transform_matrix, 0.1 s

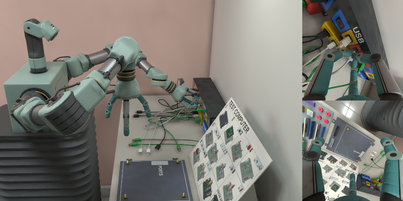R 389 -271 304, 0 0 -100, 0 100 0, 142, tips 0 -82 147, 71 41 147, -71 41 147. L 712 259 111, 81 1 -59, 59 3 81, 5, tips 0 5 141, 13 -3 143, -13 -3 143. Base. Camera 446 -1233 805, 2 91 -41, 100 -2 0
right matrix: -1.000 0.000 -0.002 0.389 0.000 1.000 0.001 -0.271 0.002 0.001 -1.000 0.304; gripper: 0.142; thumb: 0.000 -0.082 0.147; index: 0.071 0.041 0.147; middle: -0.071 0.041 0.147
left matrix: -0.028 0.591 0.806 0.712 0.999 0.033 0.011 0.259 -0.021 0.806 -0.591 0.111; gripper: 0.005; thumb: 0.000 0.005 0.141; index: 0.013 -0.003 0.143; middle: -0.013 -0.003 0.143
base: 0.000 0.000 0.000

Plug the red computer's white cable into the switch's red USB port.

right matrix: -1.000 0.000 -0.002 0.389 0.000 1.000 0.000 -0.271 0.002 0.000 -1.000 0.304
left matrix: -0.028 0.590 0.807 0.716 0.999 0.033 0.010 0.258 -0.021 0.806 -0.591 0.110; gripper: 0.008; thumb: 0.000 -0.006 0.134; index: -0.013 0.008 0.126; middle: 0.013 0.008 0.126
